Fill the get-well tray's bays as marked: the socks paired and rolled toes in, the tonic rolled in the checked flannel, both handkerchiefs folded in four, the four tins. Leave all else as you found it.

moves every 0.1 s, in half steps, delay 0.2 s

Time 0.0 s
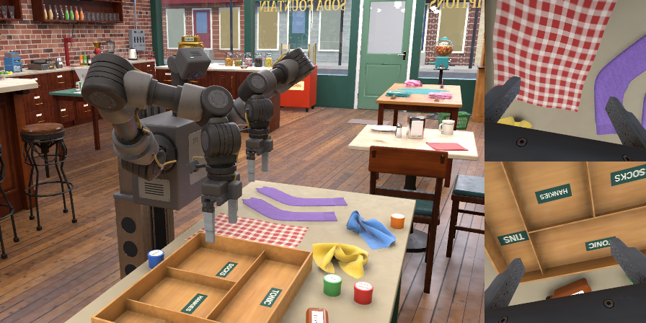C516 R488617505500600500539500592110e427532512 L513621626500600500539500592110e548535677

hold
E510503
E534511
E567522
E599532
E623540
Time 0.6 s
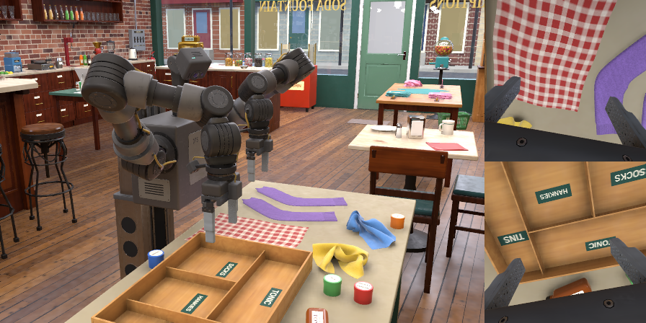C516 R488617505500600500539500592110e427532512 L513621626500600500539500592110e548535677

E632543
E624541
E601533
E566521
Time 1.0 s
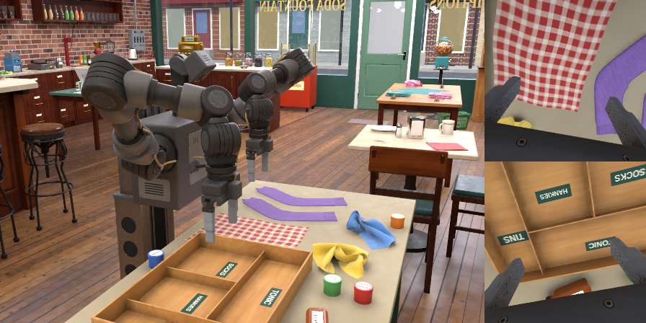C516 R488617505500600500539500592110e427532512 L513621626500600500539500592110e548535677

hold
hold
hold
hold
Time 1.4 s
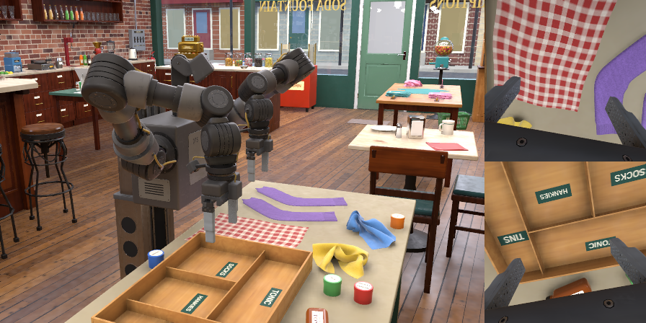C516 R488617505500600500539500592110e427532512 L513621626500600500539500592110e548535677

hold
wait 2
B493500500
B479500500
B463500500
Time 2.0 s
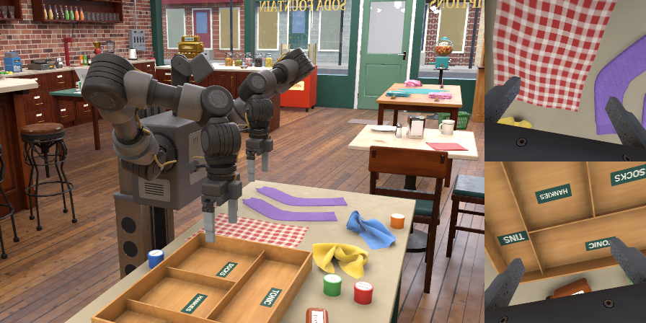C516 R488617505500600500539500592110e426532513 L513621627500600500539500592110e547535677

B452500501
B450500501
B455500501
B466500500
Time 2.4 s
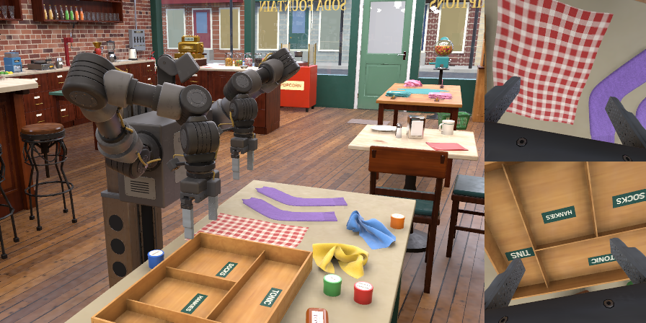C516 R473617512500600500539500592110e415532518 L498621633500600500539500592110e535535682

B483500500
B496500504
B501500513
B500500525
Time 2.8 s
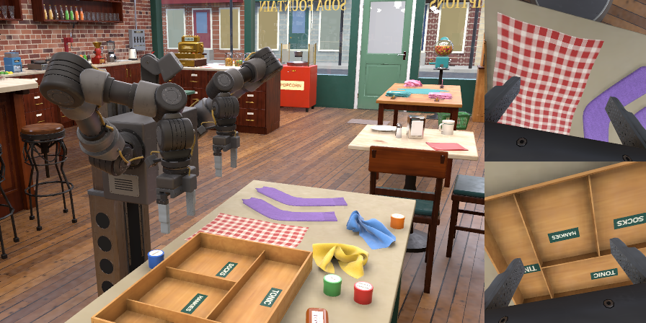C516 R462617516501600500539500592110e402532523 L487620638501600500538500592110e522535688

R502498504 L500500504 B500500536
B500500547
B500500556
B500500563
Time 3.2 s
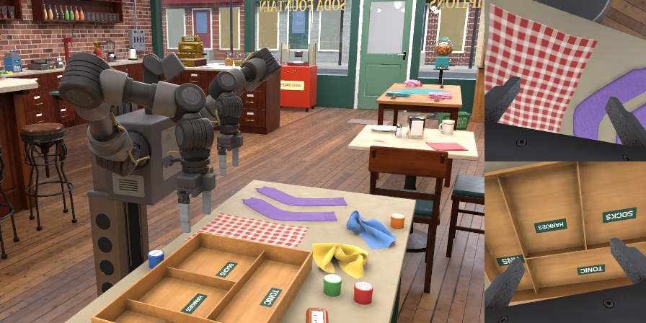C516 R477617522500600500529500596110e416532523 L489621646500600500529500596110e519535699

L502500500 B500500569
R501498502 B500500575
B500500578
B500500582
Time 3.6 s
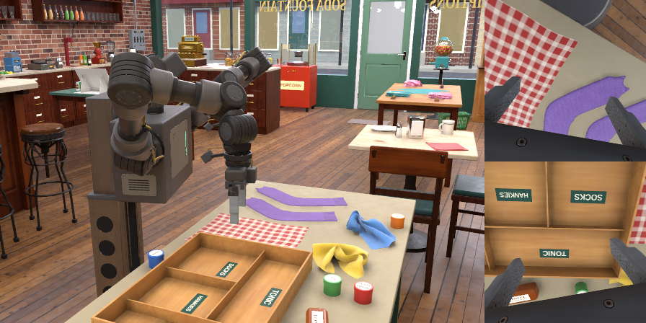C516 R501617535500600500512500599110e436532525 L491621659500600500512500599110e512535714

B500500580
L499500502 B500500578
R498500499 B500500576
B500500570
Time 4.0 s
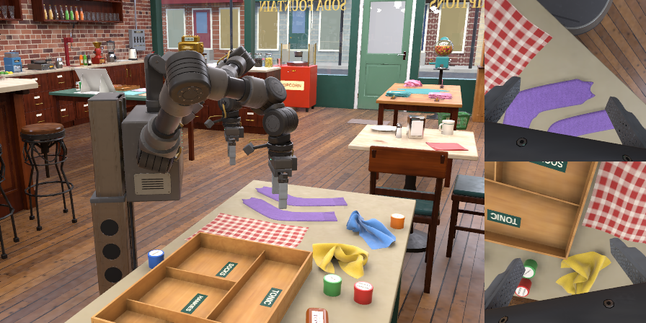C516 R531617564500600500486500599110e475532538 L489621680500600500485500599110e492535741

B500500564
R498500499 B500500556
L500500497 B500500549
B500500537
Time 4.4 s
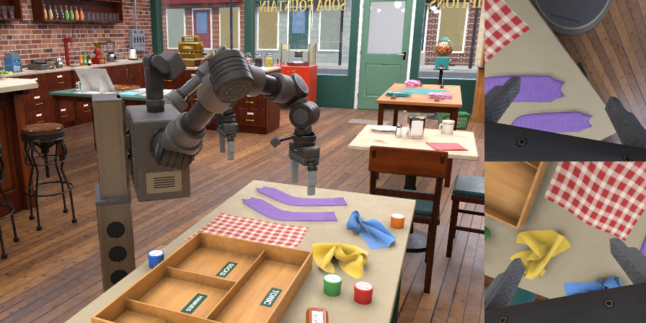C516 R548617589500600500467500594110e497532553 L483621695500600500466500594110e475535756

R499500499 B500500527
R499500496 B500500515
L500498497
hold
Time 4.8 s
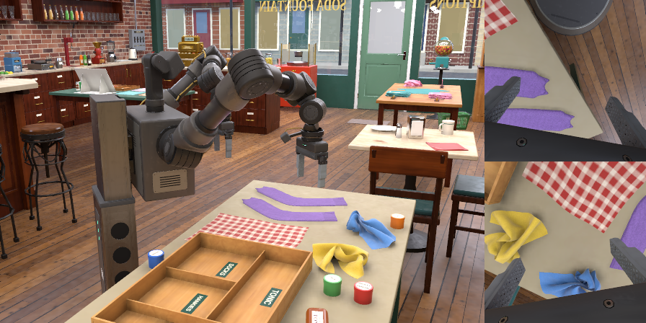C516 R553617600500600500459500591110e505532560 L480621701500600500459500591110e468535760

hold
hold
hold
E494500
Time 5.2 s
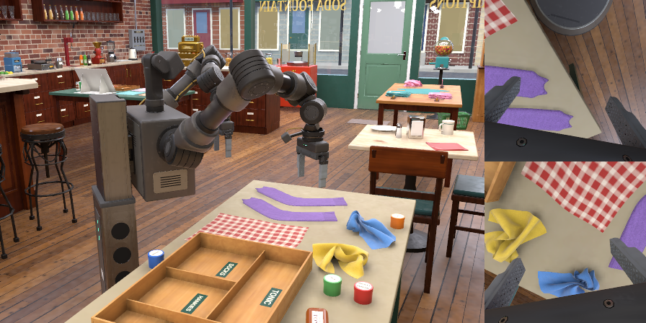C516 R553617600500600500459500591110e506532560 L480621701500600500458500591110e467535760

E473497
E444493
E418490
E412489
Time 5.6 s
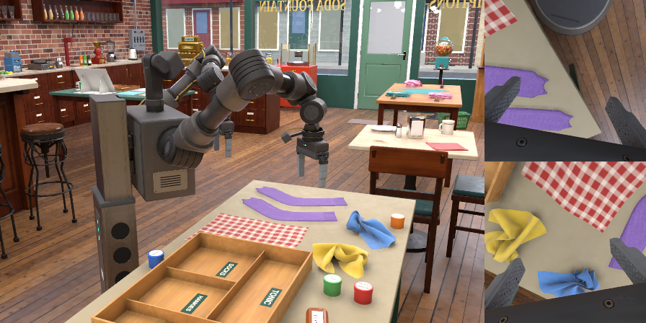C516 R553617600500600500459500591110e506532560 L480621701500600500458500591110e467535760

E428492
hold
hold
hold
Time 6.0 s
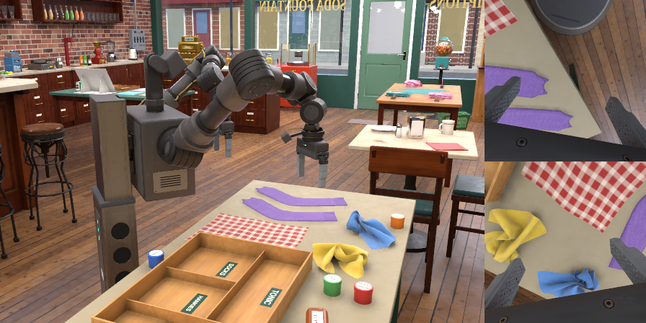C516 R553617600500600500459500591110e506532560 L480621701500600500458500591110e467535760

hold
hold
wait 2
B504500501
B515500501
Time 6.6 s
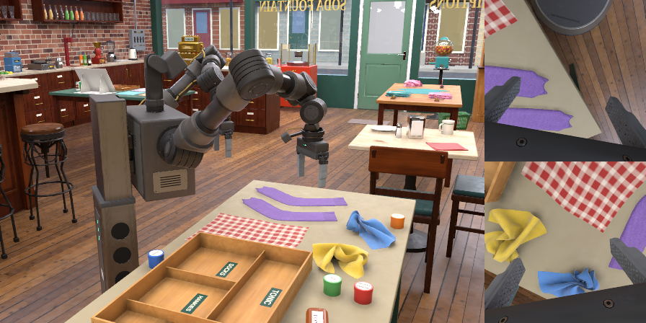C516 R553617600500600500459500591110e506532560 L480621701500600500458500591110e467535760

B529500500
B536500500
B533500500
B520500500
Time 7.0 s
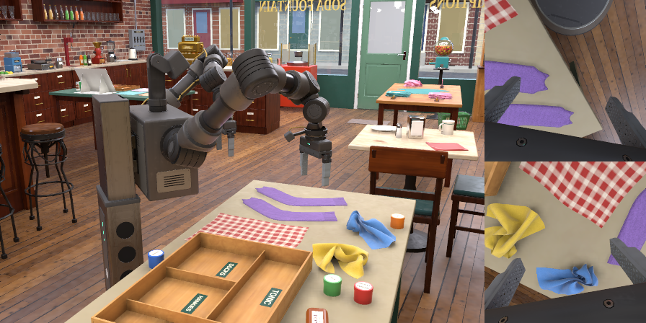C516 R557617603501600500459500591110e512532563 L485620703501600500458500591110e472535763

hold
hold
hold
hold
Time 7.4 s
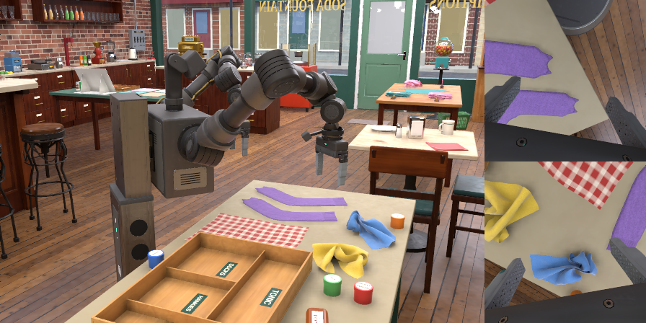C516 R567618607500600500459500591110e520532567 L495621707500600500458500591110e481535767

hold
hold
hold
hold
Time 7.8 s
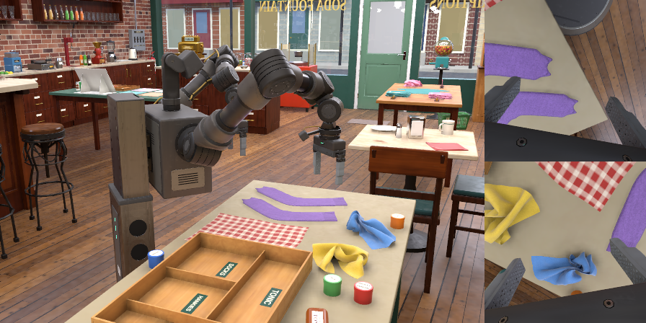C516 R567618607500600500459500591110e520532567 L495621707500600500458500591110e481535767

R500494500 L500494500
R502484501e500482500 L502484501e500482500
R502466501e500464500 L502466501e500466500
R497450501e500452500 L498450499e497452501
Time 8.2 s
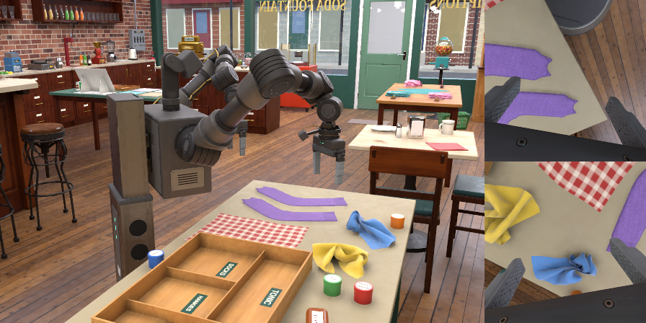C516 R567617607500600500459500591110e520531567 L494620707500600500458500591110e480534767

R497446501e497452501 L497446501e496452500
R500448500e497452501 L500448500e496452500
R502454501e500456500 L500456500e500456500
R500458500e500456500 L500458500e500456500
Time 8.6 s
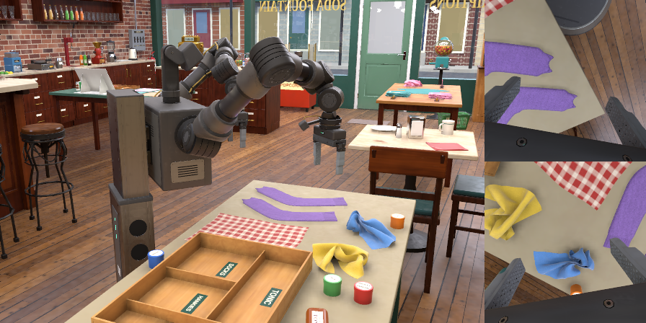C516 R567606607500600500459500591110e519521567 L494610707500600500458500591110e480524767

R500458500e500458500 L500458500e502458501
R498460499e500460500 L500458500e502460501
R500460500e501460498 L497460501e502460501
R500468500e505462498 L499468502e505462498
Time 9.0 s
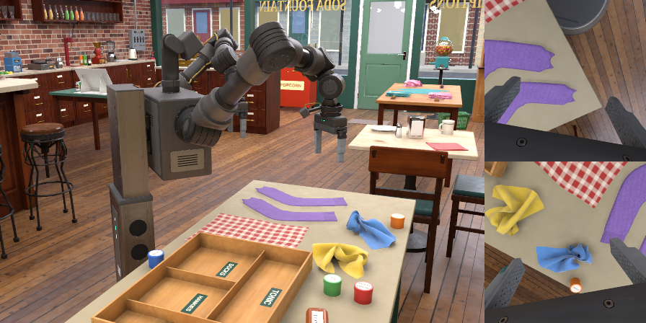C516 R567597607500600500459500591110e519512567 L494601707500600500458500591110e480515767

R500482500e505476498 L500484500e507476499
hold
hold
hold
